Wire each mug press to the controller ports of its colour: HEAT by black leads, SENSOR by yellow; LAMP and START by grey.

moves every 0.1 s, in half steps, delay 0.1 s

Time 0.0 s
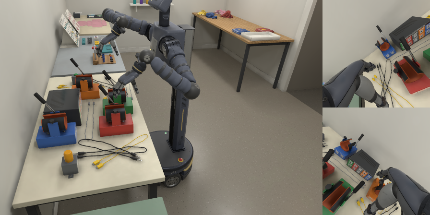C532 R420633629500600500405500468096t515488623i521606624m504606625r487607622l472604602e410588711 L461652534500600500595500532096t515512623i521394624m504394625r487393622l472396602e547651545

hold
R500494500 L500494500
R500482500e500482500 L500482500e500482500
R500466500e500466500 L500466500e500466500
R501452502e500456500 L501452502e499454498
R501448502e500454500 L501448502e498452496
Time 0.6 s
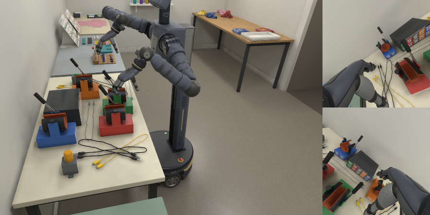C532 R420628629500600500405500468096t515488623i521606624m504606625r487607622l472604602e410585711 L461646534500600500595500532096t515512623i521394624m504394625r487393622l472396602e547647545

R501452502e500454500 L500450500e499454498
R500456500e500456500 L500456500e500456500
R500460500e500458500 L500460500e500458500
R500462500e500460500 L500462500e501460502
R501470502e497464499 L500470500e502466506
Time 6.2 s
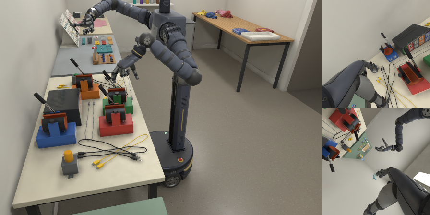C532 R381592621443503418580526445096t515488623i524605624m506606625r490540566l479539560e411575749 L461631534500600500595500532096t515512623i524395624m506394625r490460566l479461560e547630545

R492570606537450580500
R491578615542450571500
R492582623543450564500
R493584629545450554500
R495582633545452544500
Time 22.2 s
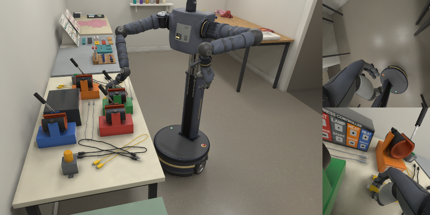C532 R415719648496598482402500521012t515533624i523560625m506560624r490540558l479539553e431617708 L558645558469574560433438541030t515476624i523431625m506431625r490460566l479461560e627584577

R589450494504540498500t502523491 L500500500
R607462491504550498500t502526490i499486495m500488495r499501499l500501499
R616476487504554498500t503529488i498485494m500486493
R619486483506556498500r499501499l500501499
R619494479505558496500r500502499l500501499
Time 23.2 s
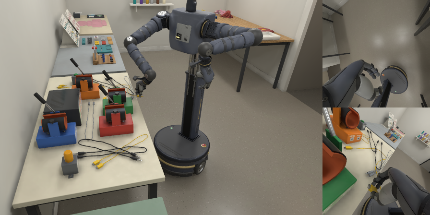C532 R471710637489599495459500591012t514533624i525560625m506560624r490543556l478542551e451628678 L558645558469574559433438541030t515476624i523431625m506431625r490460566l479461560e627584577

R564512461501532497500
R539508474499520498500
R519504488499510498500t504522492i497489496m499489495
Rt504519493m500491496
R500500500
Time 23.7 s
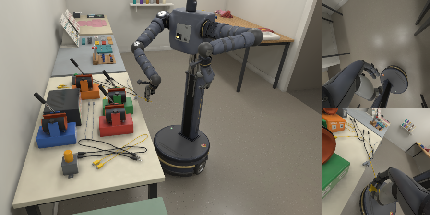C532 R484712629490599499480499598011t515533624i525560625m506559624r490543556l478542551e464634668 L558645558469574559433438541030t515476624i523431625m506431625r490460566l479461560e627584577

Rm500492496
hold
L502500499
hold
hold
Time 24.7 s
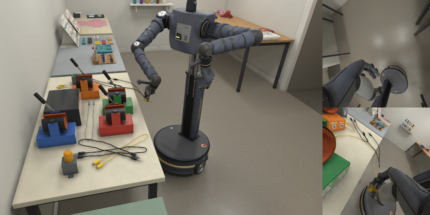C532 R484712629490599498479500598011t515533624i525560626m506559624r490543556l478542551e464634668 L558646558469574559433438541030t515476624i523431625m506431625r490460566l479461560e627584577

hold
hold
hold
hold
hold
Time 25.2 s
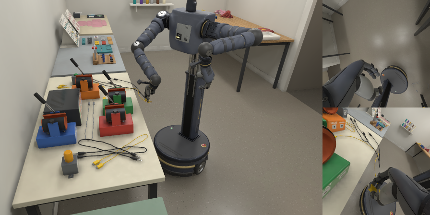C532 R484712629490599498479500598011t515533624i525560626m506559624r490543556l478542551e464634668 L558646558469574559433438541030t515476624i523431625m506431625r490460566l479461560e627584577

hold
Rt504519493i497487495
hold
hold
R497500499
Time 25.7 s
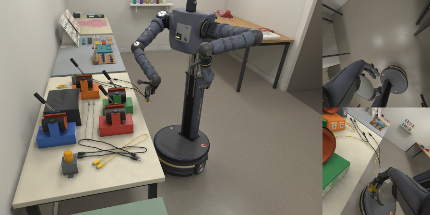C532 R484712629490599498479500598011t516533624i524560626m506559624r490543556l478542551e464634668 L558646558469574559433438541030t515476624i523431625m506431625r490460566l479461560e627584577

R483496496499498503500
R469496494499498507500
R455502491498496510500
R447512488496496511500
R445520489498496510500
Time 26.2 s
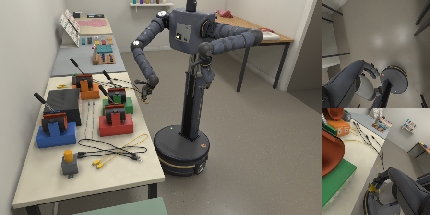C532 R476713627485599497477500597011t516533624i524560626m506559624r490543556l478542551e463632668 L558646558469574559433438541030t515476624i523431625m506431625r490460566l479461560e627584577

R448524490498496510500
R455520491
R464510492
R481504495
hold
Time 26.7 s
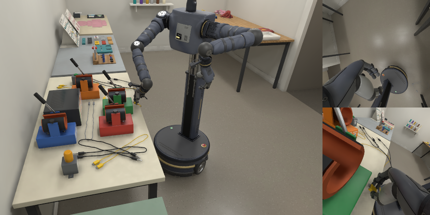C532 R464717625480598495475500597011t516533624i524560626m506559624r490543556l478542551e464633668 L558646558469574559433438541030t515476624i523431625m506431625r490460566l479461560e627584577

hold
hold
R496500502
R494500501
R490500498
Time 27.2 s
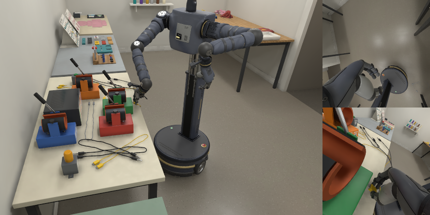C532 R463717625480598495475500597011t516533624i524560626m506559624r490543556l478542551e464633668 L558646558469574559433438541030t515476624i523431625m506431625r490460566l479461560e627584577

R490498498
R488498497t504520493i497486494m499491496
R484498494499500503500t505523491i497484493m499490495 L498500501
R481498491t506526490i497483493m500489495
R476498491t506528489i498482493
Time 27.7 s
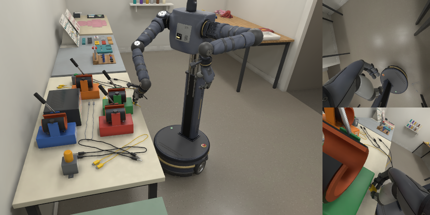C532 R462717624480598495475500597011t515533624i523561625m505558624r490543556l478542551e464633668 L558645558468574559433438541030t515476624i523431625m506431625r490460566l479461560e627584577

R474498491
R474496491t505527489m499488494
R474496490
R471496489
R471496489t505528488i498484494m499489494e502502499 L497500499
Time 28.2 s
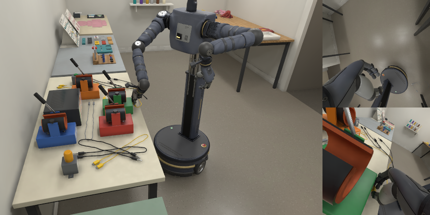C532 R460718623481598495476500597011t513534624i523561626m506559624r490543556l478542551e465633667 L559645558468574559433438541030t515476624i523431625m506431625r490460566l479461560e627584577

R474496491
R486496497
R497498503
R502498504
hold
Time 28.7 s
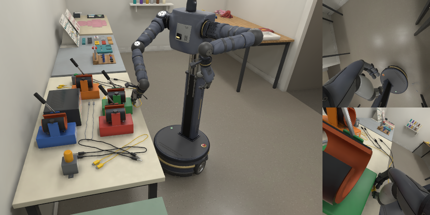C532 R460717623480598495476500597010t511535623i523561626m506560625r490543556l478542551e464633668 L558645558469574560433438541030t515476624i523431625m506431625r490460566l479461560e627584577

hold
Rt506520492i498487495m500490495 L500500500
R498500501t506518494i498488496m500491496 L498500501
hold
R496500502t506519493 L498500501
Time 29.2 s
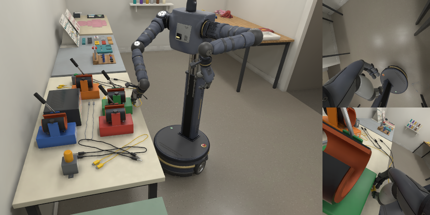C532 R459717623479598495475500597011t512535624i523561626m507560625r490543556l478542551e464633668 L558645558468574559433438541030t515476624i523431625m506431625r490460566l479461560e627584577

hold
Rt506521492m499491496
Rt506524491i498486495m499489495
Rt507526489i498484494m499488494
Rt507528488m499487494
R501500502t507527488
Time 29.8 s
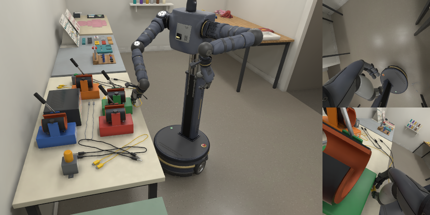C532 R459717623479598495475500597010t512535623i524561626m507560625r490543556l478542551e464633668 L558646558468574559433438541030t515476624i523431625m506431625r490460566l479461560e627584577

R506500504m498487493
R509502505t507524489i497485494m498487493
Rt506518494i497488496m498490495
R503500501
hold
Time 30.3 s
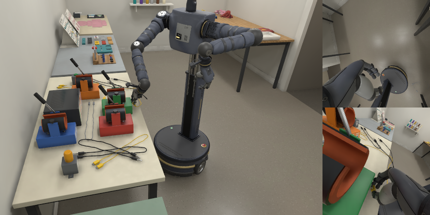C532 R460717624479598495475500597010t513536623i524561626m506560625r490543556l478542551e464633668 L558646558469574560433438541030t515476624i523431625m506431625r490460566l479461560e627584577

Rt505519493
hold
hold
R508500503
R516500506
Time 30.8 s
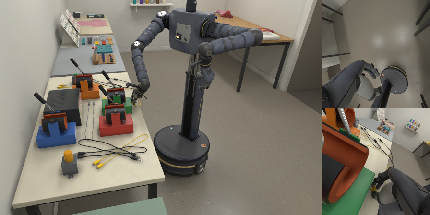C532 R461717624479598495475500597011t514535624i523562626m505560625r490543556l478542551e464633668 L558646558469574559433438541030t515476624i523431625m506431625r490460566l479461560e627584577

R518500507
R518500505
R515500504
R515500504
hold
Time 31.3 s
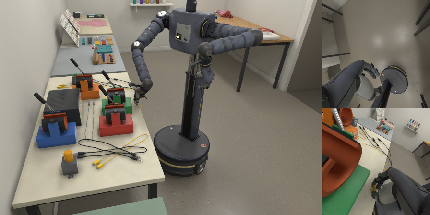C532 R465717625479598494475500597011t514535624i523562626m505560625r490543556l478542551e464634668 L558646558469574559433438541030t515476624i523431625m506431625r490460566l479461560e627584577

hold
hold
R515486504502500495500t503519493m501492496
R531474511503498492500
R548472516502498490500
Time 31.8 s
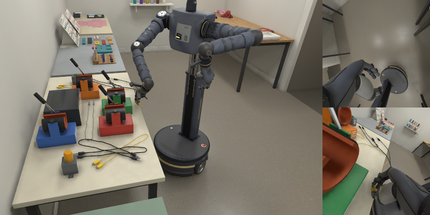C532 R467716626481598495475500597011t513535624i523562626m506560625r490543556l478542551e463634669 L558646558469574559433438541030t515476624i523431625m506431625r490460566l479461560e627584577

R562480521503498488500
R556490519503498488500
R540500513503498492500
R519502505
hold
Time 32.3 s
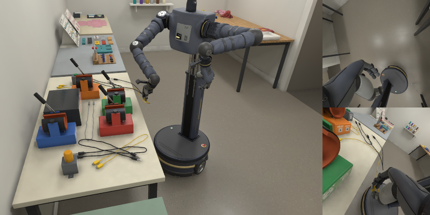C532 R481712630490599497473500596010t512535623i523561626m507560625r490543556l478542551e462634670 L558645558469574559433438541030t515476624i523431625m506431625r490460566l479461560e627584577

Rt506519493
hold
R501500502
hold
hold
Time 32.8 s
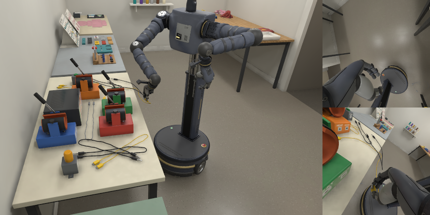C532 R481712630490599498473500596010t512535623i523561626m507560625r490543556l478542551e462634670 L558646558469574559433438541030t515476624i523431625m506431625r490460566l479461560e627584577

hold
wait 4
R483504512500494500500
R465510524500486500500
R451514532500482500500
R446514536500478500500
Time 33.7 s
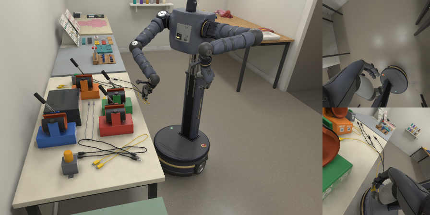C532 R477714634490599497467500594010t512535623i523561626m507560625r490543556l478542551e457633674 L558646558468574560433438541030t515476624i523431625m506431625r490460566l479461560e627584577

R441516534500476500500
R440518528500476500500
R441520515500476500500
R444524502500478500500t507519493i498487495m499491495
R459532496500484500500
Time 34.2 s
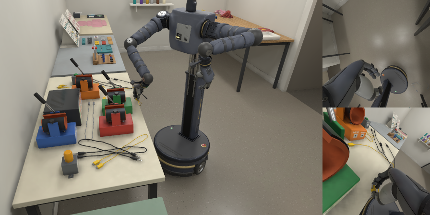C532 R461719640491599495447500585010t512535624i523561626m507560625r490543556l478542551e450631681 L558645558469574559433438541030t515476624i523431625m506431625r490460566l479461560e627584577

R479536496500490500500
R493526499t504522492i498486495m499492497
R498518501t501517494i499493498m499493498
Rt500506499i500498500m500497500
Rt500499500i500502500m500501501
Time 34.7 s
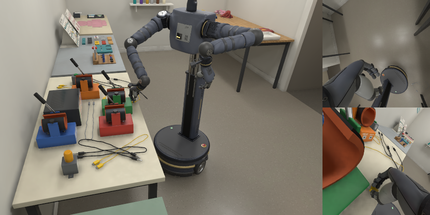C532 R457723639491599494442500581008t517535624i523558625m507560623r490543556l478542551e450632681 L559645558468574559433438541030t515476624i523431625m506431625r490460566l479461560e627584577

Rt500498500i500503500m501503501
Rt500498499i500506500m501505501
Rt500498499
R502512499t500499500i501506502m500502500
Ri501504502m500499500 L499500498
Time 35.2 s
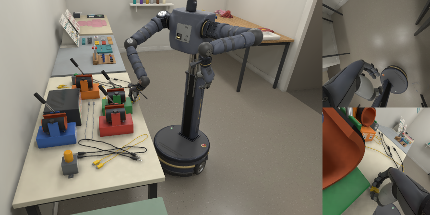C532 R457724640492599494442500581017t516531623i523562624m508564624r490543556l478542551e451633681 L558646558468574559433438541030t515476624i523431625m506431625r490460566l479461560e627584577

Rt500499501m499500501r500499502l500499501
Ri500501500
Rt500498500
Rr500500501l501500501
R503502501
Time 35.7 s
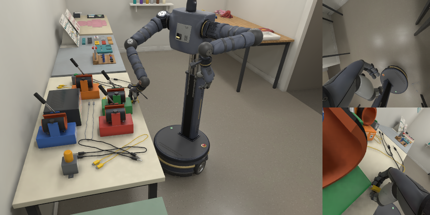C532 R457725639492599494442500581019t516530624i523564625m507564624r490542558l478541552e451633681 L558645558468574559433438541030t515476624i523431625m506431625r490460566l479461560e627584577

R509502507 L498500501
R514500511
R511502510
R506502504
Rt500501500
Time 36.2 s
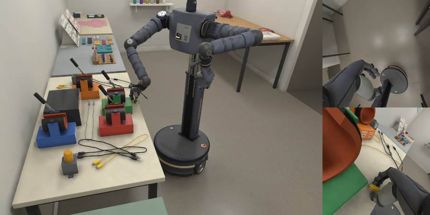C532 R458725641492599494442500581020t516529624i523565625m507563624r490542558l478541552e450633681 L558645558468574559433438541030t515476624i523431625m506431625r490460566l479461560e627584577

Rt499503500i500497500m500498501r500498508l500498507
R502504499i500496500
Rt499503500i500496500m500497501
Rt500503500i500496500m500497501
Ri500496500m500497501
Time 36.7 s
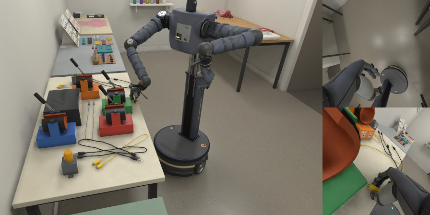C532 R458725641491599495442499581013t515533624i523560625m507560624r490540566l478539559e451633681 L558645558469574559433438541030t515476624i523431625m506431625r490460566l479461560e627584577

Rt500503500i500495500m500497501
Rt500501501m500496501
Rt500505499i500498499m499499500
Rt502517494i499493497m499495497r500500498l501500498
Rt503528488i498488495m499490495r500500497 L499500498
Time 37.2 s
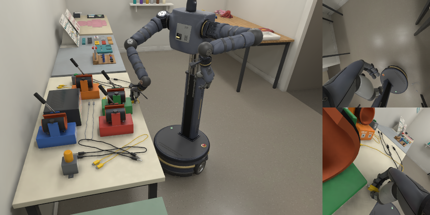C532 R458724641491599494442499581009t515534625i524557625m506558625r490540566l478539559e450633681 L558645558469574559433438541030t515476624i523431625m506431625r490460566l479461560e627584577

Rt503528487i497486494m499488494l501501497
R502500499t503528487i497485493m499487494r500500497
R500482500r500500497l501500498
R499458503498498501500r500500497l500500498
R493436509498494501500i497485494r500500497l500500498
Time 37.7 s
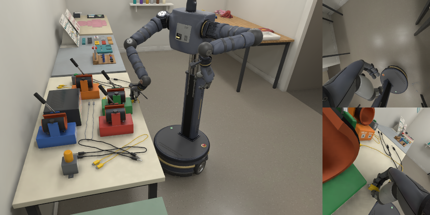C532 R458721641492599494441500581006t515536624i524557625m506558624r490540561l479540555e448631682 L558645558469574560433438541030t515476624i523431625m506431625r490460566l479461560e627584577

R486426517500490500500
R482422519500488500500m500486494r500501497l500501498
R480424520500484500500
R479424518502482499500
R479424516502482499500t504527488r500501498l500501498
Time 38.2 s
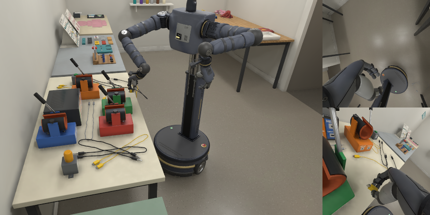C532 R454700646493599492431500572006t514537623i524557625m507558625r490541558l479541552e438617689 L558645558469574560433438541030t515476624i523431625m506431625r490460566l479461560e627584577

R477424512500482500500
R479424511500482500500e477434523
R479424511500482500500t505527488r499502499e480428524
R479424511500482500500
R478424510500482500500
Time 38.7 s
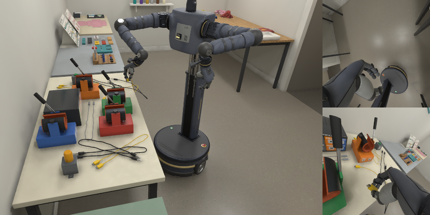C532 R449681648494599491421501561006t515537624i524557625m507558625r490542556l478542551e433603696 L558645558468574560433438541030t515476624i523431625m506431625r490460566l479461560e627584577

R478424510500480500500
R478424510500480500500
R478424510502482499500
R478424510502482499500
R477424508500480500500
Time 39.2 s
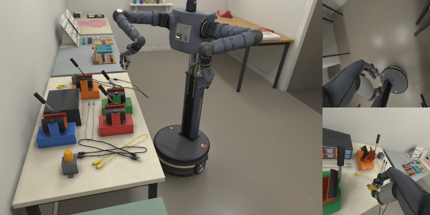C532 R442659651496599490410501544006t515536624i524557625m507558625r490543556l478542551e428587710 L558645558469574560433438541030t515476624i523431625m506431625r490460566l479461560e627584577

R477424508500480500500
R478428510500482500500
R482440508500486500500
R487456506501488502500t506527488m498485492
R494476501
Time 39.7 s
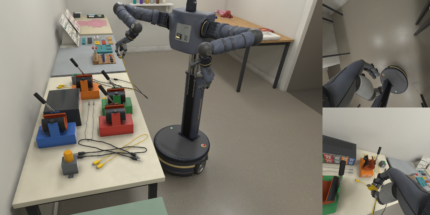C532 R437642653498599490405501531006t515536624i524557625m507558625r490543556l478542551e428579720 L558645558469574559433438541030t515476624i523431625m506431625r490460566l479461560e627584577

R497492499
R499500498
hold
hold
hold
